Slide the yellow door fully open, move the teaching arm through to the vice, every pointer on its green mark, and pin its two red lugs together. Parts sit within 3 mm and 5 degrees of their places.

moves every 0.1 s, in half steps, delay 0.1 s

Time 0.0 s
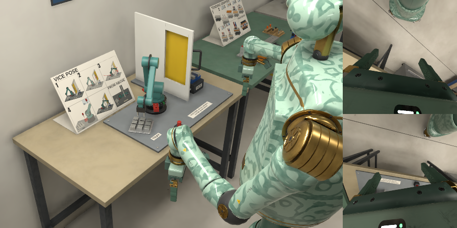C534 R597725633500600499478499402110e644660578 L518740485500600500479500402110e554692423

hold
R497498500
R492496503504494498500
R479492508510486498500
R461488514515478495500
R446482519521468495500e480484520
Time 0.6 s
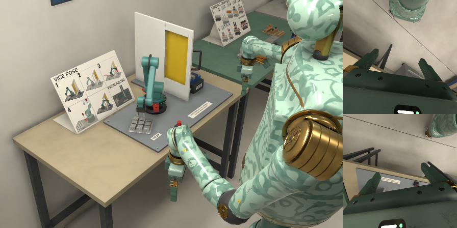C534 R593723634501600506487506401110e642659580 L518740485500600500479500402110e554692423

R429474522528458493500e476478524
R416466522534450492500e473474527
R399456520541438491500e469468529
R385448512546430490500e463464529
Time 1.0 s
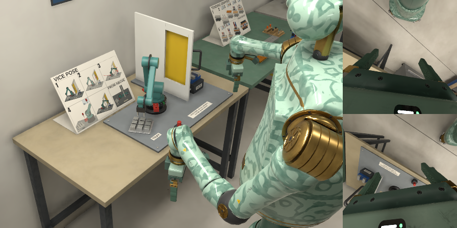C534 R575717639501595530525529407110e636654586 L518740485500600500479500402110e554692423

R370440502551422491500e463458529
R358428491552418498500e462458528
R346416478553420507500e467462522
R337402457555418517500e470462519 L501498499
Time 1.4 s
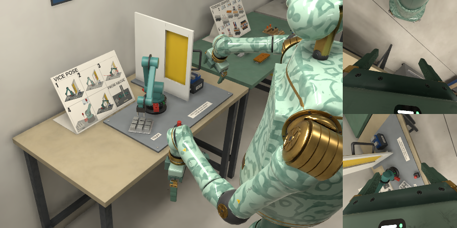C534 R550705639482581556565552445110e627645592 L518740485500600500479500402110e554692423

R337396427555412520500e471458517
R347394393555404517500e475452516
R363398359555400517500e475450513
R381394345547406526500e485466508
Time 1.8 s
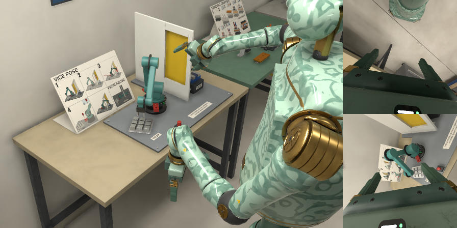C534 R514680619430548553568568527110e622634595 L518740485500600500479500402110e554692423

R399382348531414541500e493492502
R418372349518418549500e497506500
R444374343518418546500e496512499
R472388336523418537500
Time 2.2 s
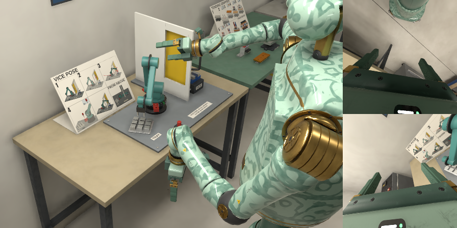C534 R497658591403519514524572565110e620633596 L518740485500600499479500402110e554692423

R502410338530422529500
R524434344533424524500
R540458359538428518500e490526496
R551482377542434510500e490526496
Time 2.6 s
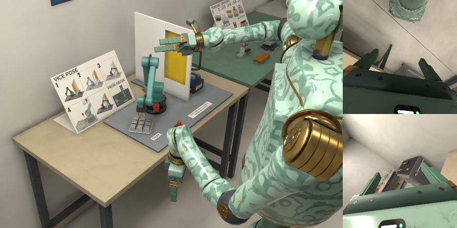C534 R499640554410504456464551578110e619636595 L518740485500600500479500402110e554692423

R555506402546442503500e491520498
R555518423547450499500e489516498
R552528445547458496500e489516498
R548536465546466493500e489514498
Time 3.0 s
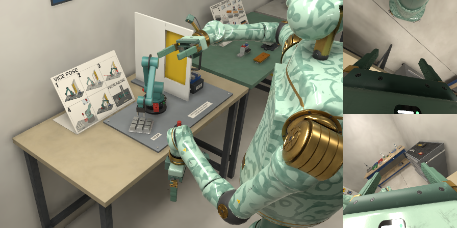C534 R509643538429521432438528573110e617639595 L518740485500600500479500402110e554692423

R541538481542474492500e489512498
R534536495541480491500e490512499
R527532503538486491500e487506499
R522528509532490491500e490504499
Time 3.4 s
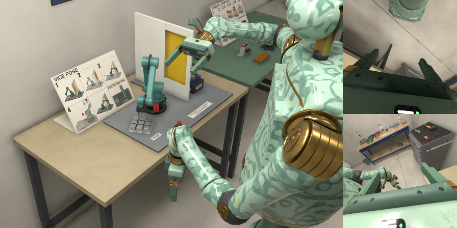C534 R517651535444546431427510567110e614642595 L518740485500600500479500402110e554692423

R518524513526494491500e493506499
R512518513522496493500e492502500
R509512511518498495500e492500500
R506508508512500495500e494500500
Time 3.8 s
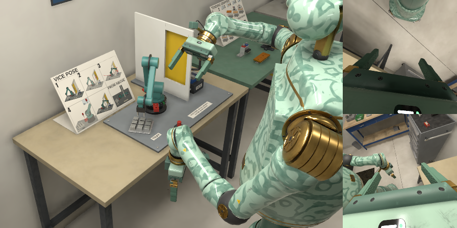C534 R520656537449561439424502565110e613642595 L518740485500600500479500402110e554692423

R503504505507500498500e496502499
hold
hold
hold
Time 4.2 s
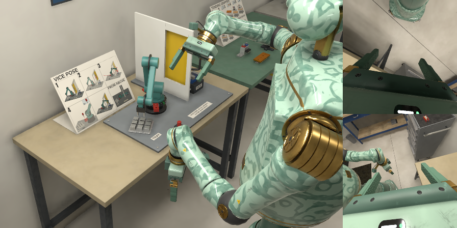C534 R520656538450564442424500565110e612643595 L518740485500600500479500402110e554692423

R501500499
R501502499
R501504499
hold
hold
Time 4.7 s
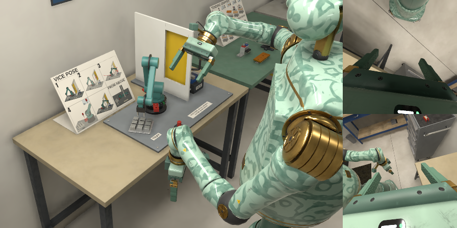C534 R520657538450564442424500565110e613643595 L518740485500600500479500402110e554692423

L495490493501512501460
L491480484501526501460
L481464470504548501460
L472450459506566503489
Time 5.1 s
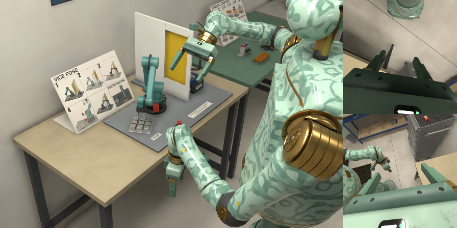C534 R521657538450564442424500565110e613643595 L516736482500600501460501408068e552693420

L468442452504576504500
L469440451504580504500
L467438449505582507500
L466438451505584507500e438474434
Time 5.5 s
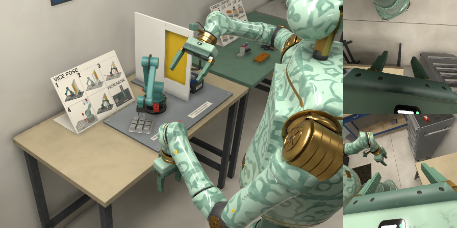C534 R520657538450564442424500565110e613643595 L509723471498600507416502445063e545691409

L466438451503582508500e422458422
R500498500 L466438448503582508500e429450423
L466438448502582510500e442446430
L467438449502582510500e458454441
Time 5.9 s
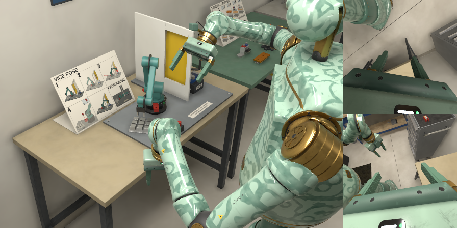C534 R520657538450564442424500565110e613643595 L501710461496599511400496503063e531682394

L467436449503582511500e469460448
L467436449502582513500e472458448
L466436448502582515500e476458452
L467438449502582515500e479456452
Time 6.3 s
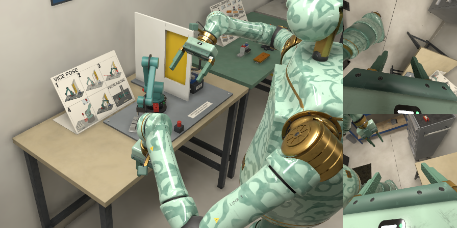C534 R520657538450564442424500565110e613643595 L494696451495599516421486559063e525673383

L466438451502580515500
L466438451501580517500e486460461
L466438451501580520500e491460462
L467436449501580520500e491458462
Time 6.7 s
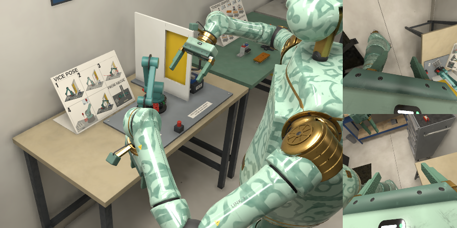C534 R520657538450564442424500565110e613643595 L486681439493597522477477595063e522664374

L469438451500580521500e492462466
L467438449500580521500e492458466
L466438451498580523500e494452465
L466436451500580524500e495456469
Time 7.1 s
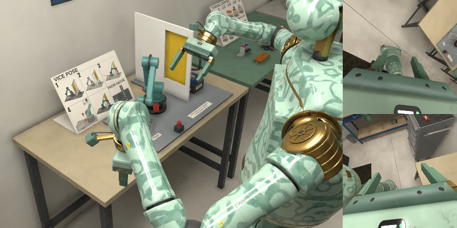C534 R520657538450564442424500565110e613643595 L479668428492596526538478590063e520655366

L466436451500578524500e496456472
L467436449500578527500e497456473
L469438451499576528500e499456475
L471442455497572527500e497454479
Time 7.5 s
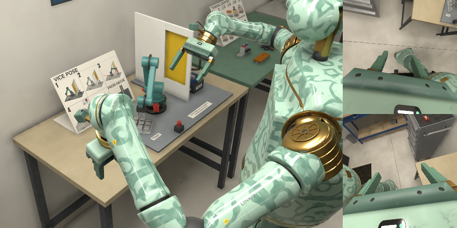C534 R520657538450564442424500565110e613643595 L472656419490594531579488560063e519646360

L475452462498560523500e499462483
L481464473498544517500e497476495
L489480485499524510500e497490500
Le499500501
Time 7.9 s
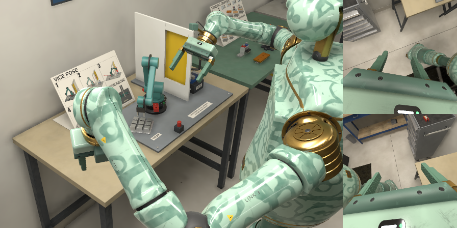C534 R520657538450564442424500565110e613643595 L468648413489593534595500530063e519640358

hold
hold
L503500500
R501504499 L503506500
R500514500e503502503 L500514500e503506494
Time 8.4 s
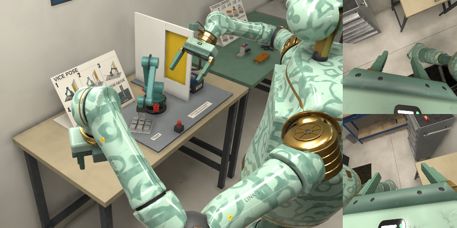C534 R520657538450564442424500565110e613643595 L468648413489593534595500530063e519641358

R500524500e502510504 L500524500e502512491
R500534500e502522504 L500534500e501522490
R500542500e503530503 L500542500e502532491
R501550499e506530503 L501550499e504538493
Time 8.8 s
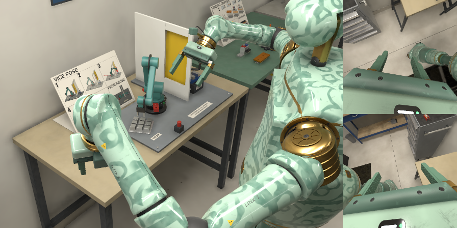C534 R520665538450564442424500565110e613647595 L468656413489593534595500530063e519645357

R503548500e504528501 L501548499e503538494
R503542500e503530503 L500542500e501536496
R500540500e500532503 L500538500e498534496
R500544500e499536501 L500544500e498538496
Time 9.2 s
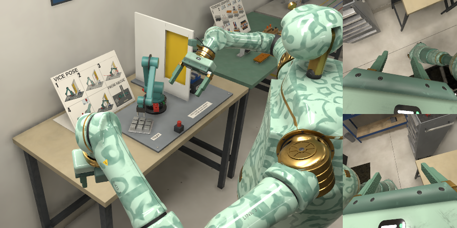C534 R521673538450564442424500565110e614654596 L468665413489593534595500530063e520654355

R500544500e500538503 L500546500e500542497
R500544500e500536503 L501544499e500540497
R500544500e500534503 L501544499e500540497
R501542499e500532503 L501542501e497538497
